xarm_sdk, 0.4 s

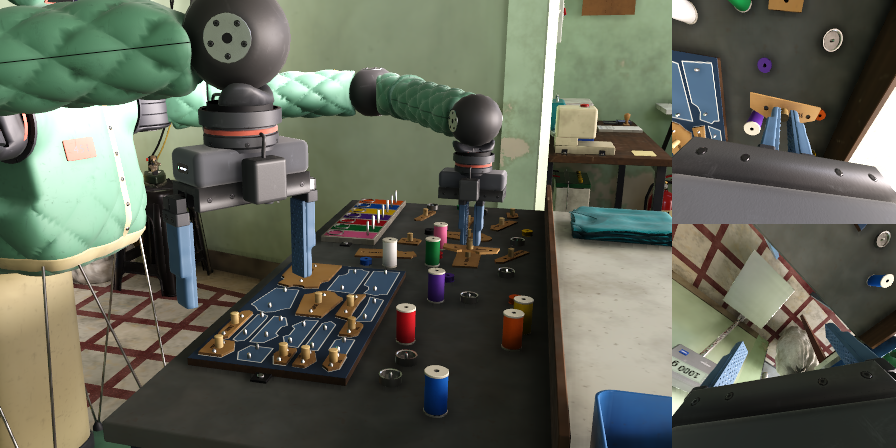R 841 -542 1042, 0 0 -100, 45 89 0, 110. L 893 115 903, 0 0 -100, 100 7 0, 11. Camera 1153 -1034 1250, -40 88 -27, 91 41 -1
right.set_servo_cartesian([841.2, -541.7, 1041.6, 180.0, -0.2, 153.1])
right.set_gripper_position(847)
left.set_servo_cartesian([893.2, 115.4, 902.6, 179.9, 0.0, 94.1])
left.set_gripper_position(87)

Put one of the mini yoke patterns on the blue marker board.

right.set_servo_cartesian([841.8, -541.7, 1041.3, 180.0, -0.2, 153.1])
left.set_servo_cartesian([821.5, 21.0, 905.9, 180.1, 0.1, 122.9])
left.set_gripper_position(4)
